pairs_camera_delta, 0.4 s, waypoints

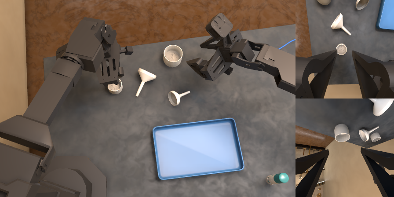R 133 -122 861, -62 -15 77, -60 72 -34, 66. L -83 -72 833, 14 34 93, 14 92 -36, 31. Camera 909, 0 -31 -95

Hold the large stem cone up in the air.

R: position x=-17 y=-10 z=+28 rotation rx=+11.1 ry=-5.7 rz=-4.5 | L: position x=+40 y=-1 z=+25 rotation rx=-5.9 ry=-8.6 rz=-31.1
